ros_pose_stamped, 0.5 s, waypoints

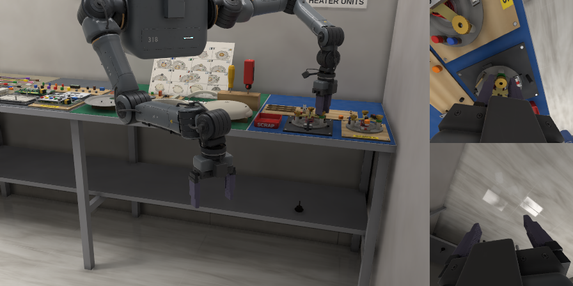R 587 -120 -3, 0 0 -100, 0 -100 0, 94. L 267 566 78, -1 -1 -100, 17 -98 0, 33. Base. Camera 1499 -656 531, -81 48 -34, 50 86 2
right_pose: {position: {x: 0.5866, y: -0.1196, z: -0.0025}, orientation: {x: -1.000, y: 0.000, z: 0.000, w: 0.000}}
right_gripper: {position: 0.0940}
left_pose: {position: {x: 0.2665, y: 0.5663, z: 0.0781}, orientation: {x: 0.996, y: 0.088, z: -0.003, w: 0.002}}
left_gripper: {position: 0.0334}
base: {forward: 0.0000, left: 0.0000, turn_left: 0.000}

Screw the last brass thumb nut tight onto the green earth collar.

right_pose: {position: {x: 0.5864, y: -0.1195, z: -0.0027}, orientation: {x: -1.000, y: 0.000, z: 0.000, w: 0.000}}
left_pose: {position: {x: 0.2673, y: 0.5664, z: 0.0782}, orientation: {x: 0.842, y: 0.539, z: -0.004, w: 0.000}}
left_gripper: {position: 0.0144}
base: {forward: -0.0001, left: -0.0001, turn_left: 0.000}
